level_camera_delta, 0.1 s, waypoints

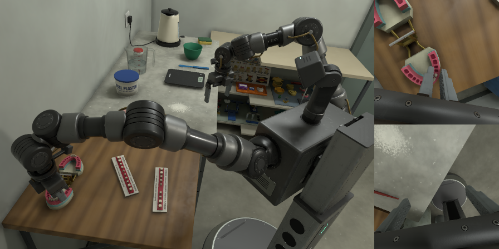R 202 653 1061, 0 100 0, 82 0 58, 110. L -314 723 530, 11 98 13, 74 1 -67, 13. Base. Camera 774, 6 61 79, 99 -10 0

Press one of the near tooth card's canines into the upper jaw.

R499500500 L499502500499500499503 B500500499
